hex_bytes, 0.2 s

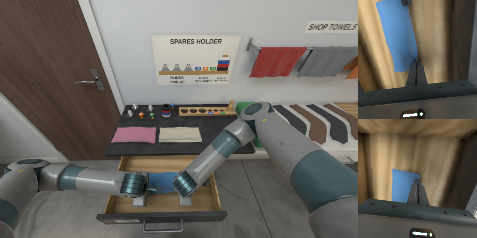R 26 735 266, 0 97 25, 2 25 -97, 2. L -156 735 262, 0 97 25, 2 25 -97, 2. Base. Head 0 42. Camera 1435, 0 67 74, 100 0 0

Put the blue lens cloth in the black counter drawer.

802805800800800800F9E8058027FF80C804800F9D800800800800800
